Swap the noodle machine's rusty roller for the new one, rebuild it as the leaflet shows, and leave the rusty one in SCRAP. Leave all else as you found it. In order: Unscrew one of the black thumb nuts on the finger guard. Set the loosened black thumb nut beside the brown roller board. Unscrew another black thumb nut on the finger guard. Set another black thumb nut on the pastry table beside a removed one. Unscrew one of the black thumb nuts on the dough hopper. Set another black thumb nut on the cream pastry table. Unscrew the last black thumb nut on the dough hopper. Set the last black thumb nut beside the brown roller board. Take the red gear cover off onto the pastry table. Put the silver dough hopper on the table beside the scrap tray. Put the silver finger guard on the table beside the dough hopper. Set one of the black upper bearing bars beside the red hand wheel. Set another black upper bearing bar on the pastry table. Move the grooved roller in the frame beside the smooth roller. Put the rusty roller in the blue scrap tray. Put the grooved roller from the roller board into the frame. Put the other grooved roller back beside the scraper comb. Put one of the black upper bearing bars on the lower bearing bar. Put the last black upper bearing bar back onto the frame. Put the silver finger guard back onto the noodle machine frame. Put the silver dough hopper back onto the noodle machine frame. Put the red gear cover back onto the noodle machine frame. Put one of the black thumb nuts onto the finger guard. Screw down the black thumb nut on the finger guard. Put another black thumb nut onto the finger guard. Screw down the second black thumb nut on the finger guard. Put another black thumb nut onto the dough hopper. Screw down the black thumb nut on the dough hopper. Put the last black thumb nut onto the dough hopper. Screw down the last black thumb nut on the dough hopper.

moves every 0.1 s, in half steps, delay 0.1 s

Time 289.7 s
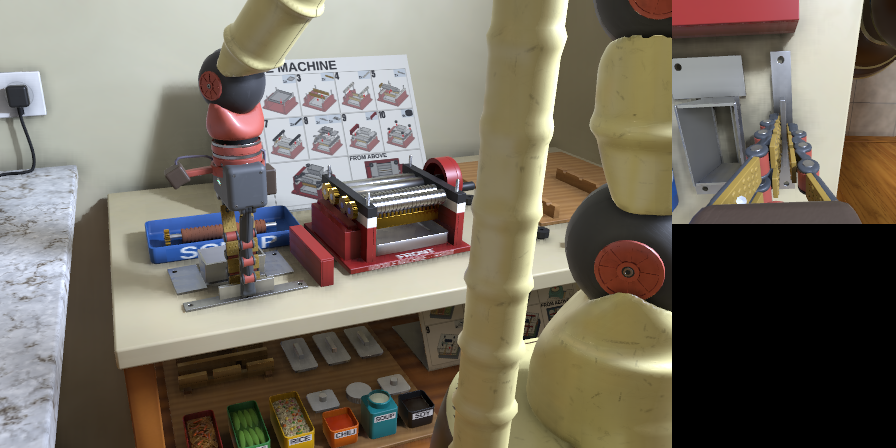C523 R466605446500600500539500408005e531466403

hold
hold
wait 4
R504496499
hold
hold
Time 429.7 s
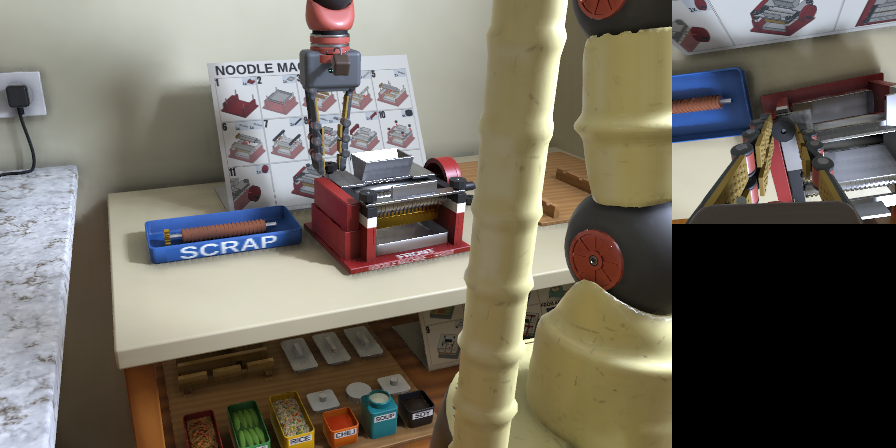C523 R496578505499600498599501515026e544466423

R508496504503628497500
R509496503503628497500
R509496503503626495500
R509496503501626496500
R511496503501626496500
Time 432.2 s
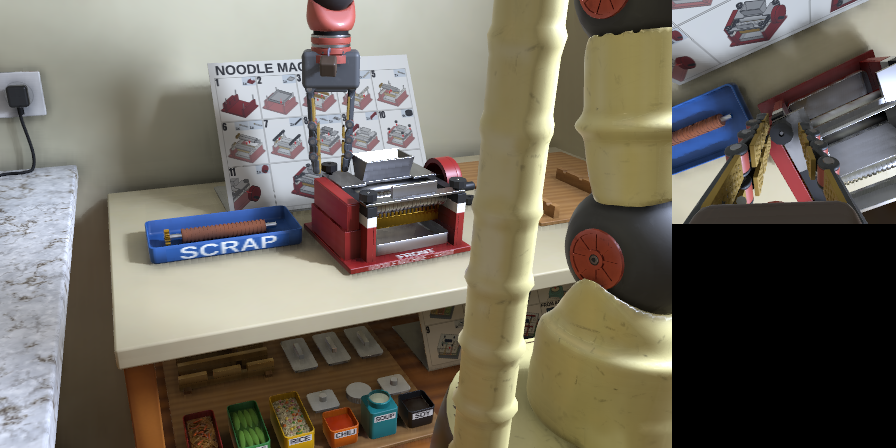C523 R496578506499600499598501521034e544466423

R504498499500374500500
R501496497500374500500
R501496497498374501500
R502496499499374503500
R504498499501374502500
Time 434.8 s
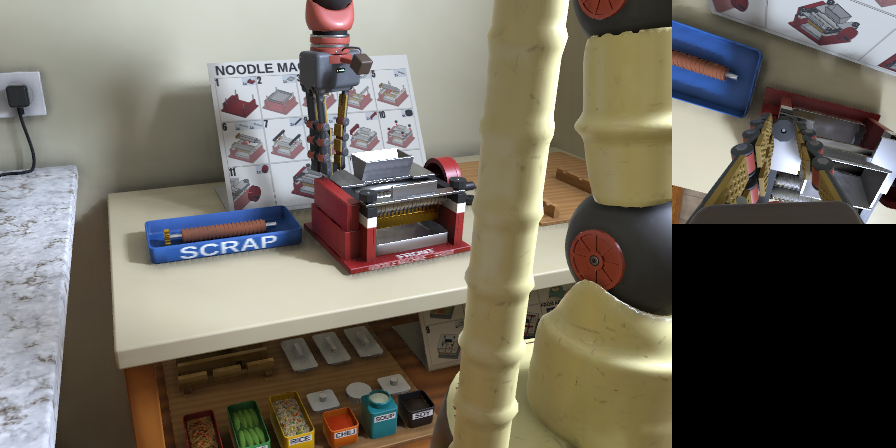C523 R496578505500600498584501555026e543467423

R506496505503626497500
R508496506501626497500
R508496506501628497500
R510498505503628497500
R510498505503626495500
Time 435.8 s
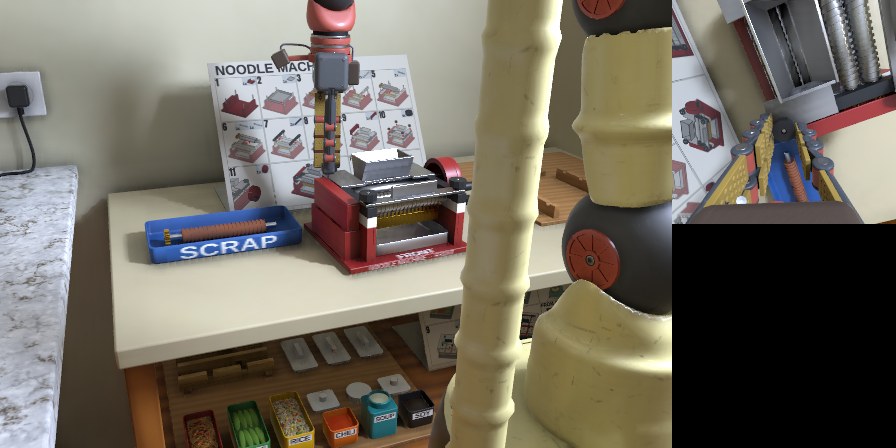C523 R495578506497600500497500400026e544466422

R515496500500618494500
R514496498500578494500
R512496498501526496500
R506496498501458497500
R502498499500406500500
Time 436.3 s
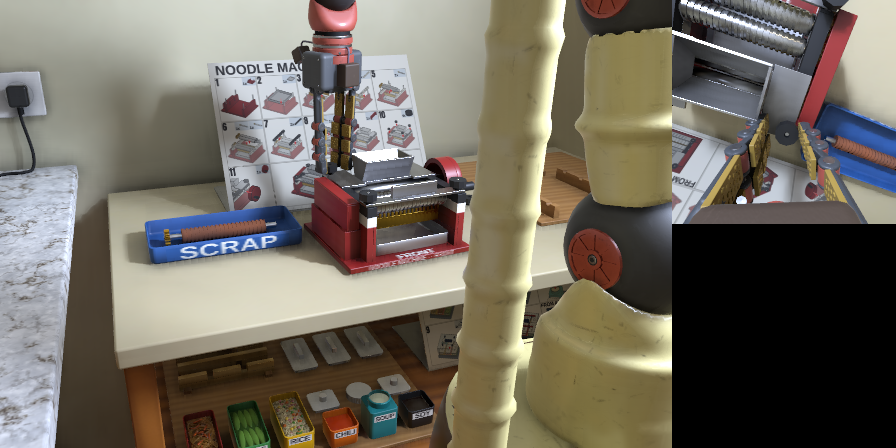C523 R496578506499600501428500431035e544466422

R502498499500376500500
R502498499500372500500
R501496497500374500500
R501496497501374502500
R502496499501374502500
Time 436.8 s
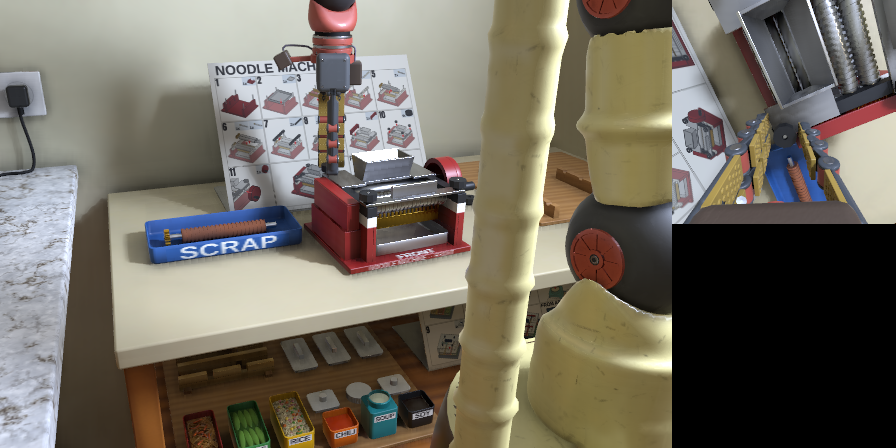C523 R496579506499600500515500401034e544466422

R504496499501374502500
R502496499498374501500
R502496499498374501500
R502498499500374500500
R503498497501374502500
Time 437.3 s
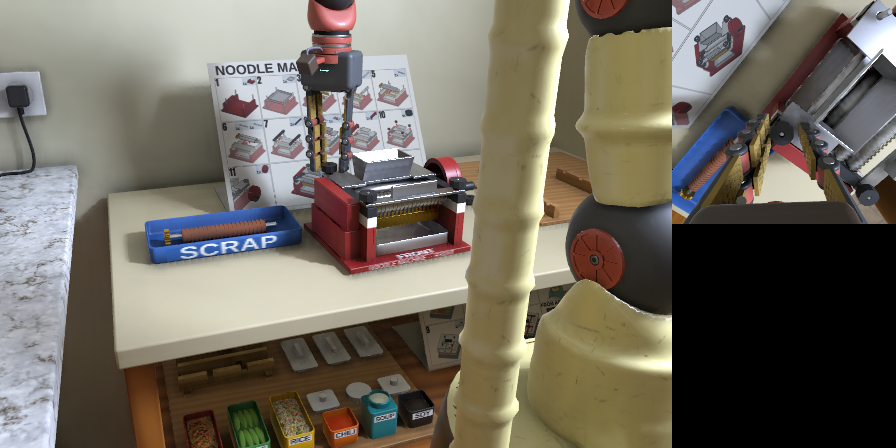C523 R496578506499600499595500467034e544467423

R503496497499374503500
R504496499499374503500
R504498501501374502500
R504498499501374502500
R503496497500374500500
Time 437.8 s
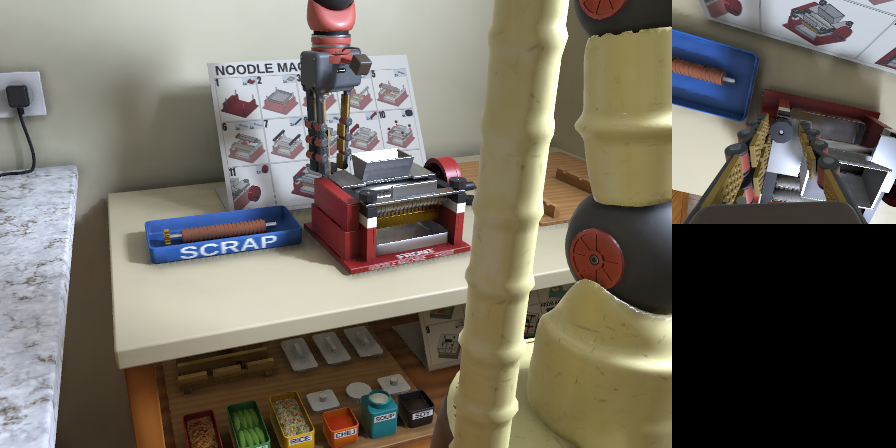C523 R496579506500600499565501576034e544467423

R501496497500374500500
R502496499501374502500
R502496499499374503487
R504496499499374503500
R502498499501382502500
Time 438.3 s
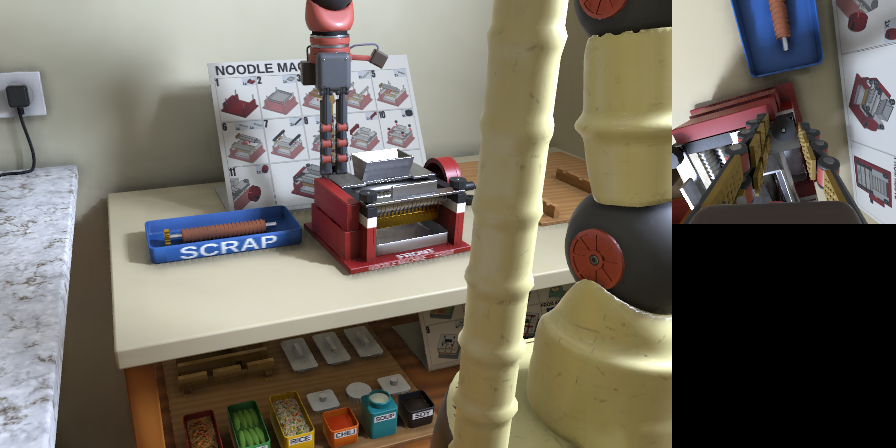C523 R496578506501600500473501596034e543467423

R502498499501422502500
R503496497500466500500
R505496494
hold
R505496494500502500500
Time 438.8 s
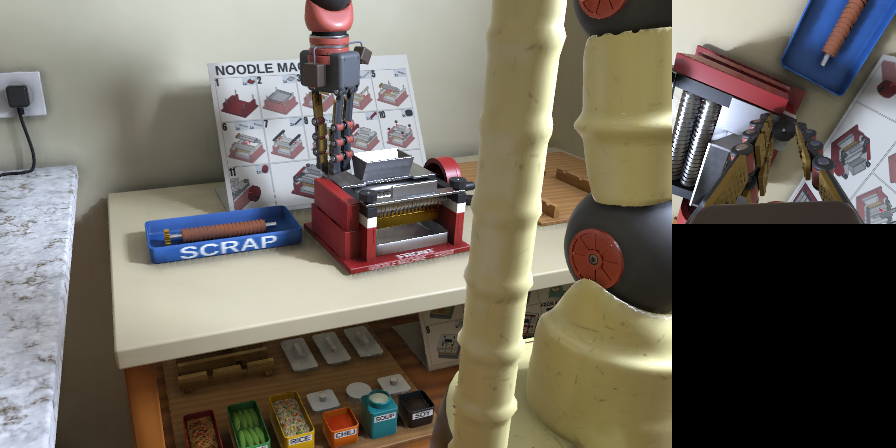C523 R496579507501600500425501566026e543466423

hold
hold
R505496494500550500500
R505496494499598498500
R505496494499626498500
R503496497499628498500
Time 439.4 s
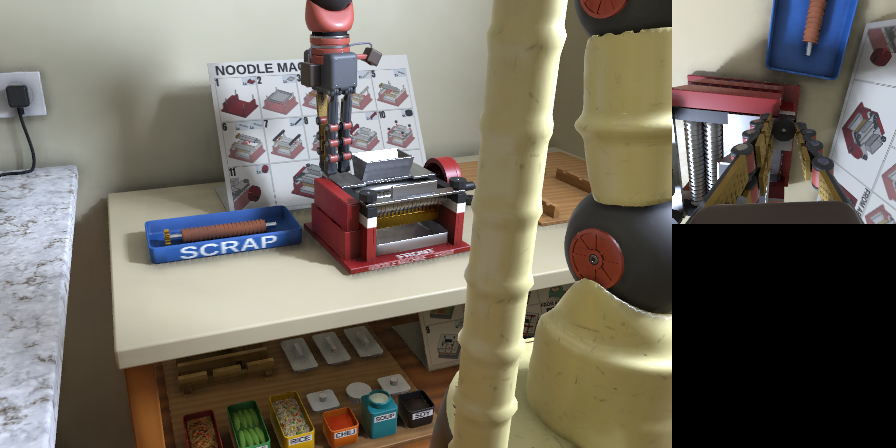C523 R496579506501600500467500595026e543466422

R503496497499630498500
R502496499500628500500
R503496501500626500500
R503496501500626500500
R503496503502628499500
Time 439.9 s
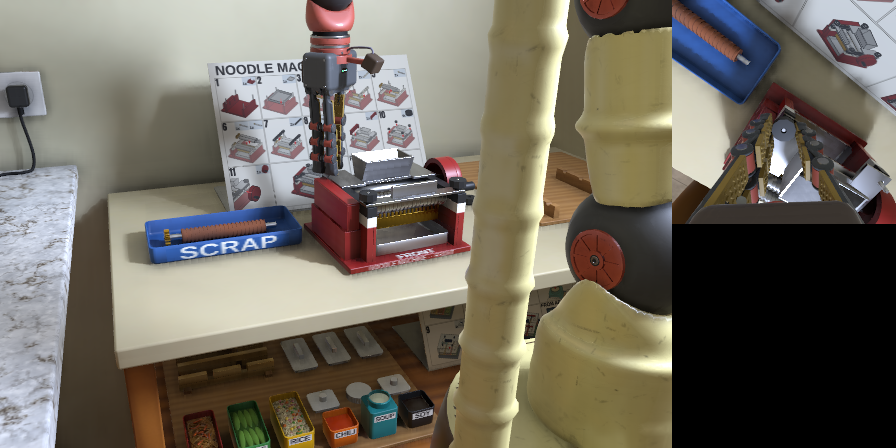C523 R496579505500600499561501579026e543467423

R504496505502628499500
R504496505501626497500
R506496506501626497500
R506496506503626497500
R508496506503626497500
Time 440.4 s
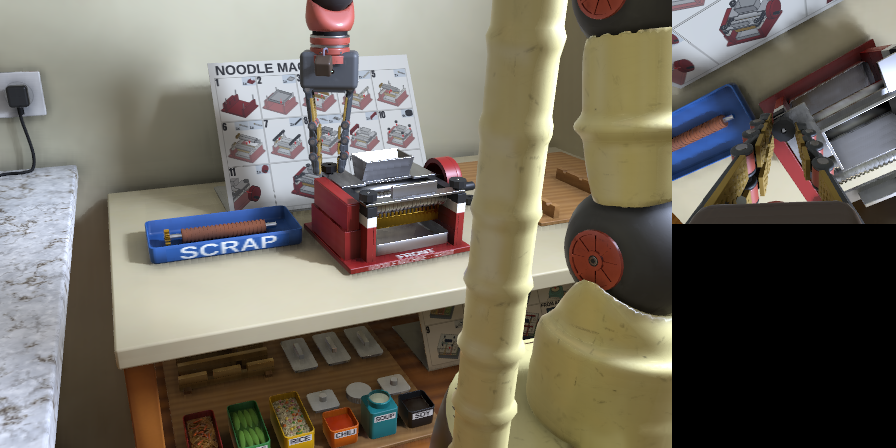C523 R495579505499600498598501482026e543467423

R510496505503626497500
R510496505503628497500
R512496505503628495500
R514496504503626495500
R513496502501626496500
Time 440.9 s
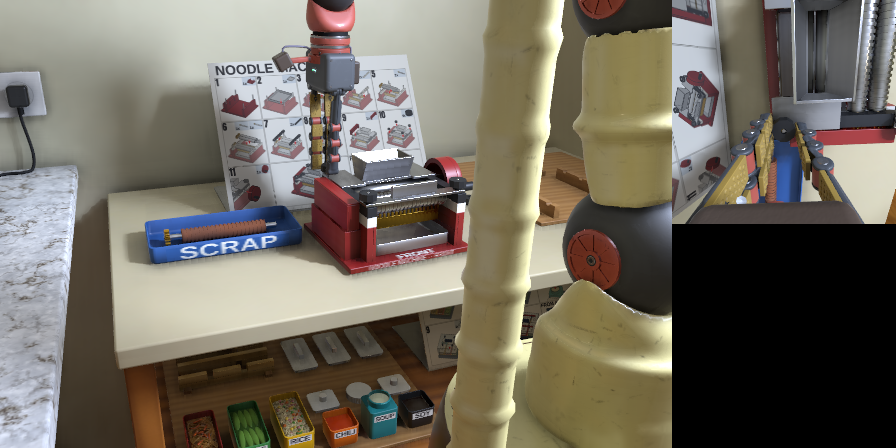C523 R495579506498600500519500402026e544466422

R513496502501626496514
R515496500501626496508
R515496500501618496500
R514496498501578496500
R512496498499526496500
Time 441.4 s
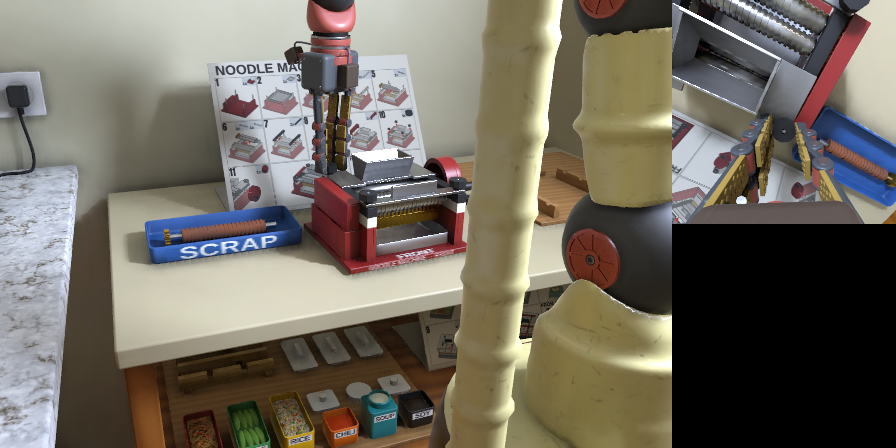C523 R496579506498600501429500429030e544466422

R506496500499458498500
R502498499501406497500
R502498499502378499500
R501498497500372500500
R501496497500372500500
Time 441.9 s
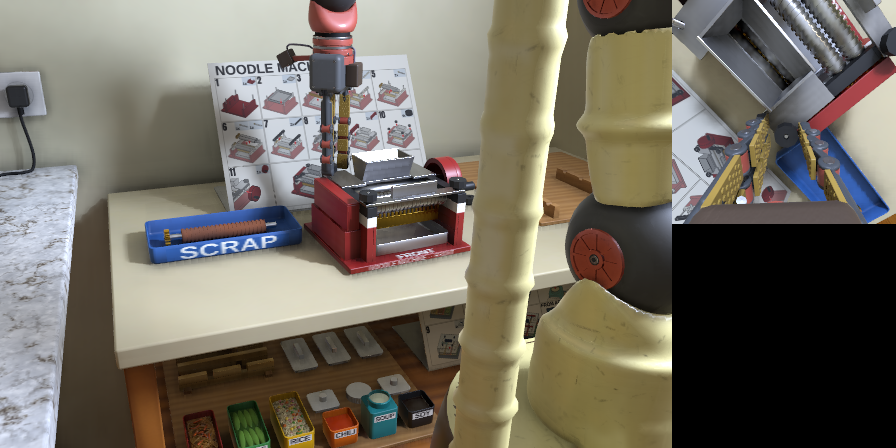C523 R496579506499600501493501400034e544466422

R502496499500374500500
R502496499499374503500
R504496499499374503500
R504498499499374503500
R503496497501374502500
